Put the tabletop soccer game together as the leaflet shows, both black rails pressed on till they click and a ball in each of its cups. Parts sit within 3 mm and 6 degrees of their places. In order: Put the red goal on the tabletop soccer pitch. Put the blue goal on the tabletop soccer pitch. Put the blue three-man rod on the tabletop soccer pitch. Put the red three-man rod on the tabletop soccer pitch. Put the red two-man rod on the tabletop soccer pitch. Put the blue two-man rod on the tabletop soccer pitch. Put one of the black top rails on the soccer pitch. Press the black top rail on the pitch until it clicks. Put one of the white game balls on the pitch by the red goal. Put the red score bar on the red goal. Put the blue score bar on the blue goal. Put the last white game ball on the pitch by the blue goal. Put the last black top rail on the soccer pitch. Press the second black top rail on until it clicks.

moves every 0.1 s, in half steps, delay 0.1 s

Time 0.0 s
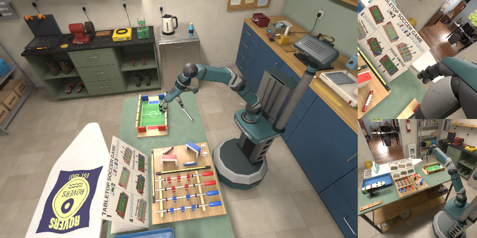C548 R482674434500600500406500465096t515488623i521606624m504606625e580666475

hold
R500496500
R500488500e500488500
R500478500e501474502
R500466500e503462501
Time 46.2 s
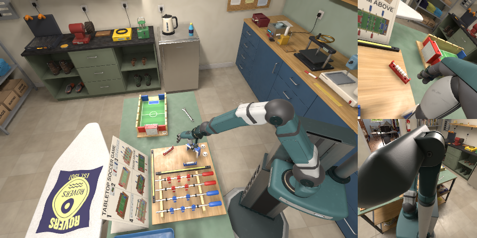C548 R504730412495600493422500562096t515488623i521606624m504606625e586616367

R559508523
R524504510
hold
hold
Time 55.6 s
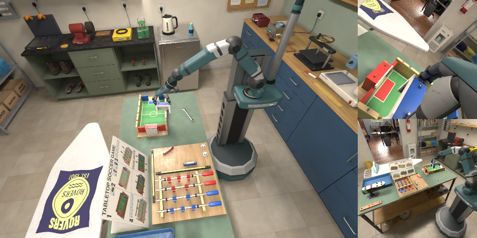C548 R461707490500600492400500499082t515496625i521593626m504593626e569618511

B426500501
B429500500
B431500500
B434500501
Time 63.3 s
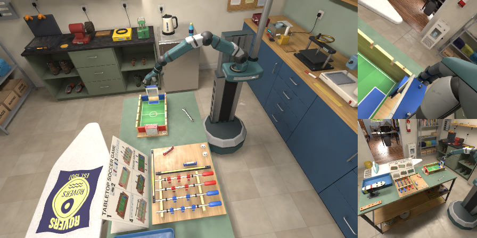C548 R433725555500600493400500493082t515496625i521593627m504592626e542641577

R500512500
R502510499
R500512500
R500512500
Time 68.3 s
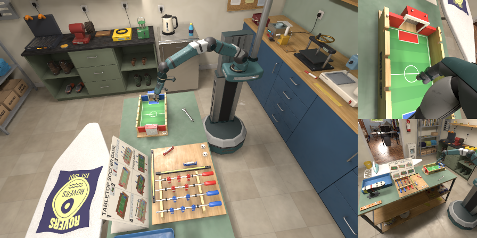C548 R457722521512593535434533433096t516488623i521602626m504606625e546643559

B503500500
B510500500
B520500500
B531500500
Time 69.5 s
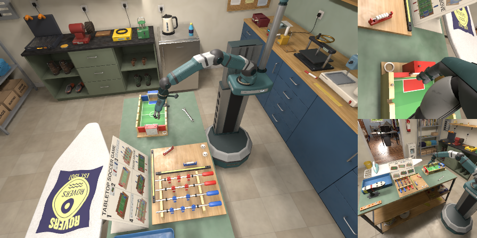C548 R462722469512593535434533433096t516488623i521602626m504606625e551643507

B568500501
B563500500
B557500500
B549500500
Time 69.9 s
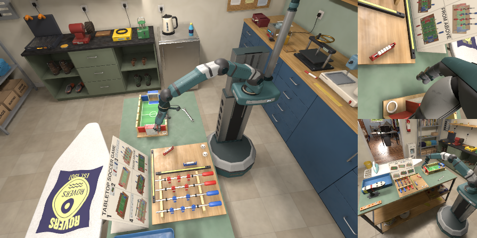C548 R465722443512593535434533433096t516488623i521602626m504606625e554643481

B540500500
B530500500
B520500500
hold
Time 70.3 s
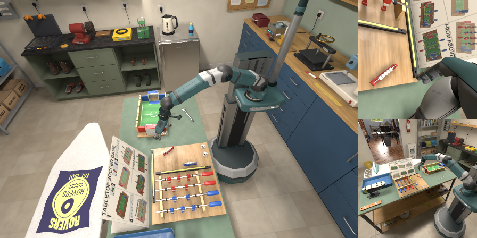C548 R466722430512593535434533433096t516488623i521602626m504606625e555643468

B507500500
B514500500
B526500500
R502502492502500499500 B537500500
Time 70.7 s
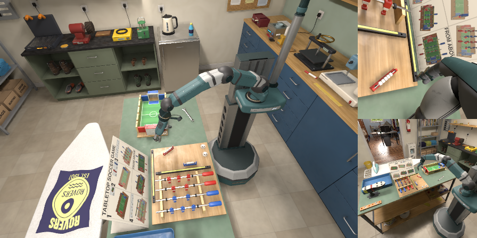C548 R467722424512593534434533433096t516488623i521602626m504606625e556643462

B547500500
B555500500
B562500500
B567500499
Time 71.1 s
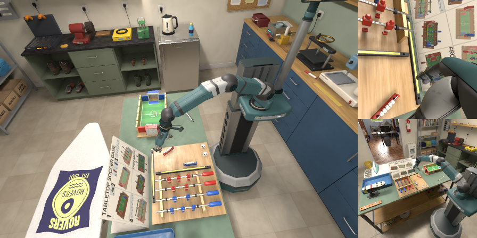C548 R469722399512593535434534433096t516488623i521602626m504606625e558644441

B571500499
B572500499
B571500500
B568500500
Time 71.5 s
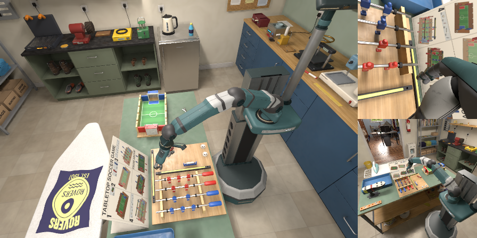C548 R471722374512593535434534433096t516488623i521602626m504606625e561644412

B564500500
B558500499
B551500499
B541500499
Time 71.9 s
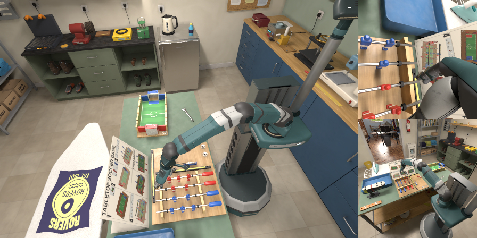C548 R474722350512593535434534433096t516488623i521602626m504606625e563644388

B530500500
B519500500
B509500500
hold
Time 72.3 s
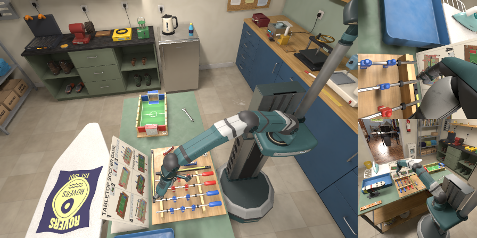C548 R474722341513593535434534433096t516488623i521602626m504606625e564644379

hold
R518500488507484495500t499505501i500497500m500494500
R537502472513468491500t499511501i500490500m500488500
R555504460517454486500t500515501m500488500
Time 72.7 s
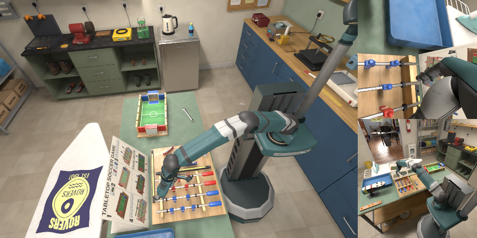C548 R478722339511591540443539428089t515493624i521596627m504599625e564644377

R561504458519448485500t500513500i500494498m500488500
R566504455518444483500t500511500i500493499m500488500
R566504455518444483500t500512500i500489500m500488500
R566508455516444482500t500512500i500488500m500488500
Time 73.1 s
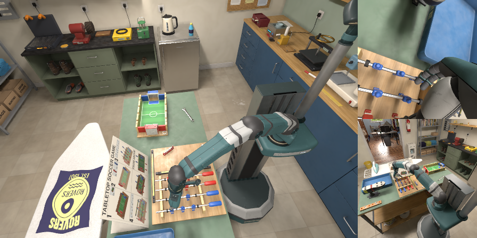C548 R491723331503584554478553418060t515509625i521585625m504584625e567645371

R563512457515446483500t500511500i500488500m500488500
R548524467510458486500t500509500i500488500m500488500
R528532481506476491500t500509500i500488500m500489500
R513524494502490496500t500509500i500494500m500495500
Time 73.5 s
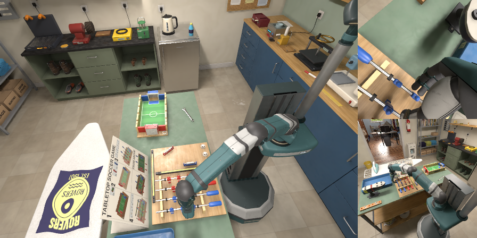C548 R500727324493580560508560420032t515522625i521569626m504569625e569648365

Rt500503500i500495500m500496500
R503500501500500500500t500504500
R500500500t500504499i500496499m500497499
Rt500501500i500499500m500499500
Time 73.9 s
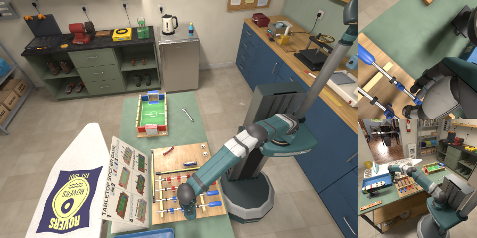C548 R501729324493580560509560421021t515528624i521564625m504565625e569648364

Rt500501500
R500502500i500501500
R500510500
R500522500
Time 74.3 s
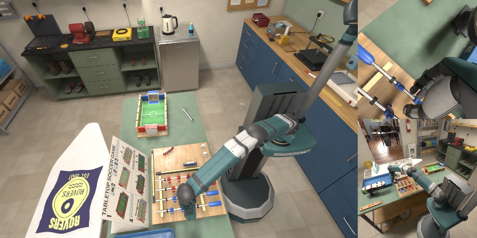C548 R500729324493580560509560421021t515529624i521564625m504565625e569649364

R500532500
R500540500
R500542500
R500542500
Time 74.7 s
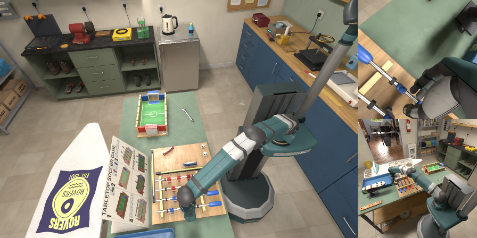C548 R500737324493580560509560421021t515529624i521564625m504565625e568652364

R500532500
R500522500
R500512500
hold
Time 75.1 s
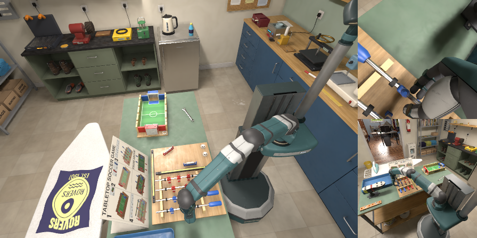C548 R500742324493580560509560421021t515529624i521564625m504565625e567654363

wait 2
Rt500505500i500496500m500495500
hold
Rt500505500i500496500m500495500
Rt500505500i500496500m500495500
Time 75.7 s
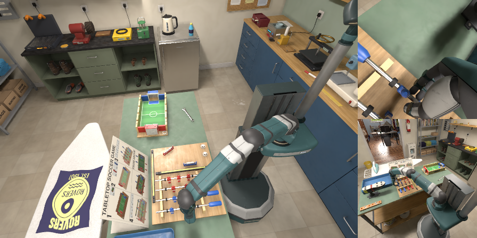C548 R500742324493580560509560421013t515533625i521561625m504560625e567654363

Rt500505500i500496500m500495500
Rt500505500i500495500m500494500
Rt500500499i500495500m500499500
Rt500502499i500499500m500498499
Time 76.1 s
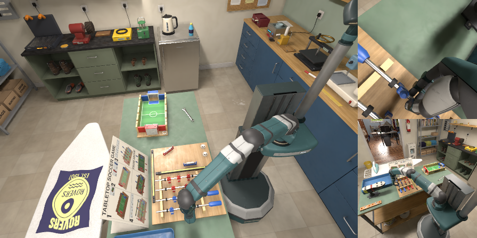C548 R500742324493580560509560421005t515537625i521557626m504556627e567654363

Rt501509497i500496498m501496498
Rt501516495i499492496m501494497
Rt502520493i499489495m501492496
Rm500492496
R500492500t502518493
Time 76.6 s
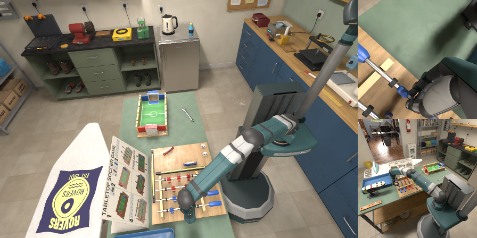C548 R500742324493580560509560421002t515538624i521556625m505556626e567654363

R501478502
R501462502
R501448502
R504442499500510500500
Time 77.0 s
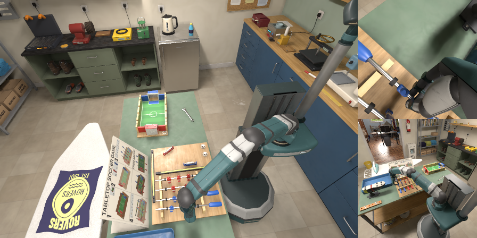C548 R500737324493580560509560421002t516539624i521556625m504555625e568651364

R517444496500528500500
R526456492500542500500
R530468491500550500500
R530476491502552499500
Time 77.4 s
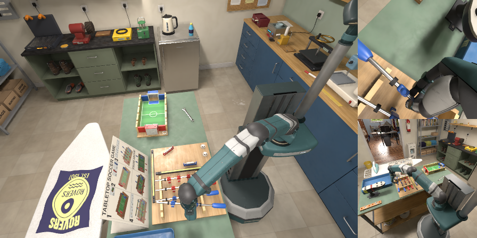C548 R505727323505580560492560420002t516539624i521556625m504555625e571644365

R533476492500552500500
R533478492500552500500
R534476494500554500500
R533478492500554500500
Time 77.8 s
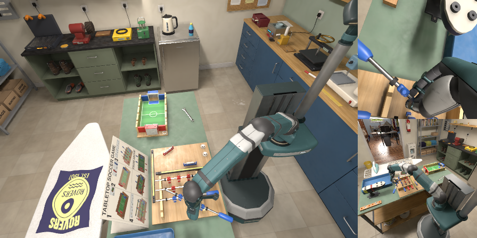C548 R512722321527580553464560429002t516539624i521557625m504555625e575638366

R533478492500552500500
R534478494500552500500t500517494
R534476496500554500500
R531478496500550500500
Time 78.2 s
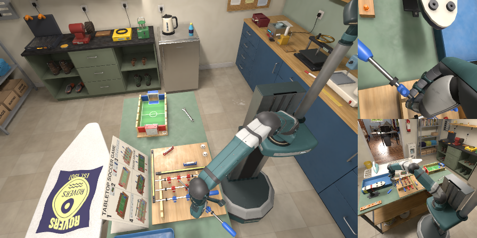C548 R520718319545580540440560447002t516539624i521556625m504555625e580631368

R528482495500544500500
R521488495502530499500
R511494498502514499500
hold
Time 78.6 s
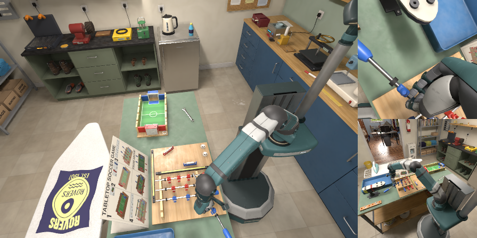C548 R525715318554580526428560465002t516539624i521556625m504555625e583627370

R500498500500500500500
hold
B498500500
B492500500
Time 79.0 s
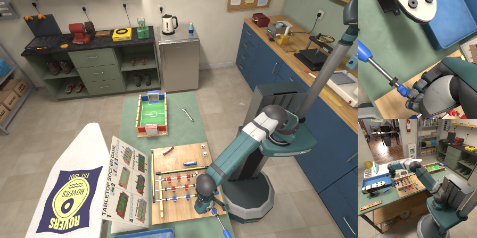C548 R525714318554580526428560465002t516539624i521556625m504555625e583627370

B482500499
B472500499
B462500499
B454500499
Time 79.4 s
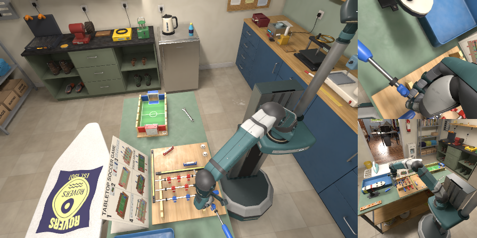C548 R524714326554580526428560465002t516539624i521556625m504555625e582627380

B446500499
B440500499
B434500498
B430500498
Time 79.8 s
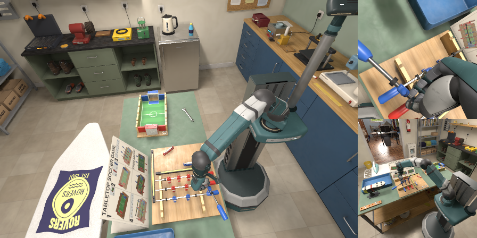C548 R522714349554580526428560466002t516539624i521556625m504555625e579627404

B428500498
B427500498
R500500500 B426500498
B428500498
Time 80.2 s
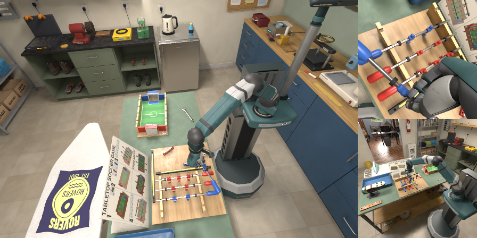C548 R519714379554580526428560466002t516539624i521556625m504555625e576627434

B432500499
B436500498
B442500499
B449500499
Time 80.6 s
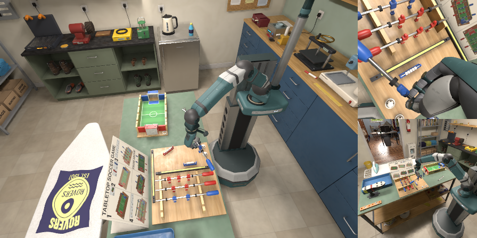C548 R516714407555580525428560466002t516539624i521556625m504555625e574627461

B457500499
B467500499
B476500499
B486500500
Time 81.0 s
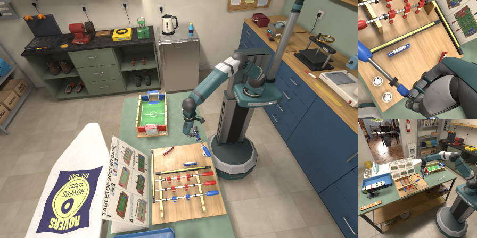C548 R514714424555580525427560466002t516539624i521556625m504555625e573627475

B495500499
B501500494
B502500484
B503500474
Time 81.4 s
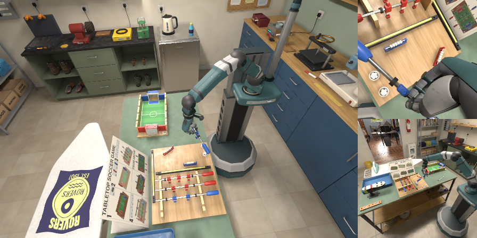C548 R512715428555580524427560468002t516539624i521556625m504555625e571627477

B504500464
R498500501 B505500455
B506500446
Rt499517493i500488495m500494497 B507500439
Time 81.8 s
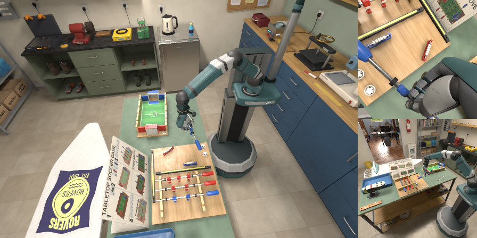C548 R502715438557580519424560475002t516539624i521556625m504555625e565627482

R499500503 B508500432
B508500426
R498498501500502500500 B509499421
R498498501 B509499417
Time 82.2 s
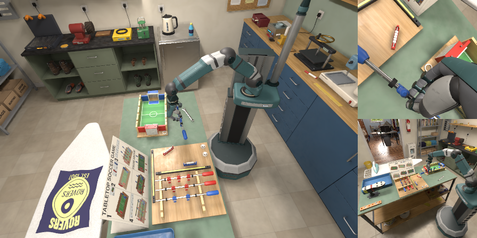C548 R487715460560580507421560491002t515538624i522556625m503556626e557627491

B509499415
B509499414
B510499413
B510499414
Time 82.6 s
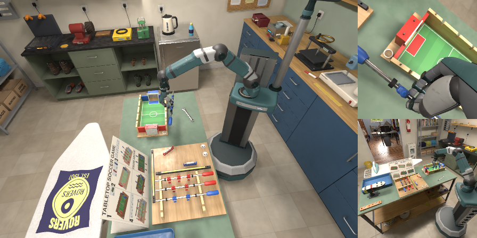C548 R473714495559580490421560513002t515538624i522556625m503556626e549628504

R500500500 B509499416
Rt501517493i498490496m501493497 B509499420
B509499424
B508500430
